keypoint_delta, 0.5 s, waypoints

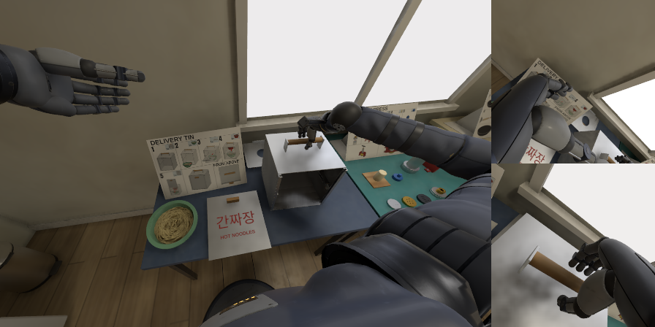R 231 422 496, -1 100 9, -12 -9 99, 48, tips 15 15 124, 21 78 125, 4 79 125, -12 79 122, -28 81 110. L -204 117 292, 71 38 60, 71 -38 -60, 96, tips 15 12 123, 21 -106 124, 4 -106 125, -13 -107 122, -28 -104 102. Base. Head -24 48. Camera 733, 0 75 66, 100 0 0

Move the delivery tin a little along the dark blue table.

R500500500498498516502501484t500509500i500491500m500492500r500490500l500494500 L500500500
